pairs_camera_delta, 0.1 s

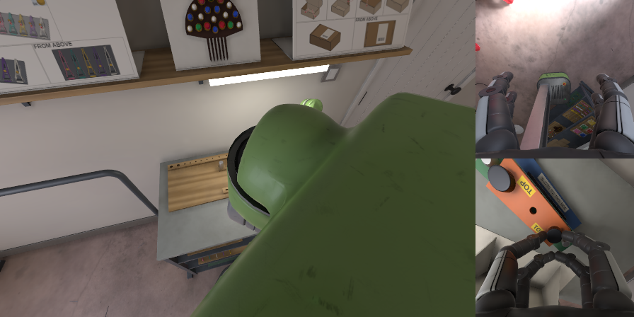R 315 -61 949, 0 62 79, 72 -54 43, 20, tips 19 -18 147, 18 18 147, -18 6 143, -18 -7 143. L -299 815 124, 1 62 79, -82 -45 36, 126, tips 18 74 147, 18 -74 147, -18 -74 147, -18 74 147. Base. Head -60 52. Camera 1661, 0 -62 -79

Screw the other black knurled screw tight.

R: position x=+0 y=-1 z=-1 rotation rx=+0.1 ry=+0.0 rz=+0.0 grip=+3 thumb thumb_x=+0 thumb_y=-2 thumb_z=+0 index index_x=+0 index_y=+2 index_z=+0 middle middle_x=+0 middle_y=+2 middle_z=+0 ring ring_x=+0 ring_y=-2 ring_z=+0 | L: position x=+0 y=+0 z=+0 rotation rx=+0.0 ry=+0.1 rz=-0.1 | base forward=+0 left=+0 turn_left=+0.0 | head pan=-0.1 tilt=+0.0
